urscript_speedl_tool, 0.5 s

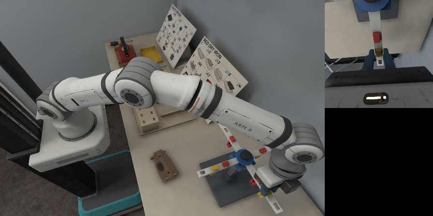R 297 571 132, 6 98 -19, 95 0 31, 22. Base. Camera 811, -3 78 62, 100 4 0

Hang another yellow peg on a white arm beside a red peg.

speedl(in_tool([0.053, -0.011, -0.070, 0.00, 0.01, 0.00]), a=5)
rq_move(190)
set_base([0.000, 0.000, 0.000])
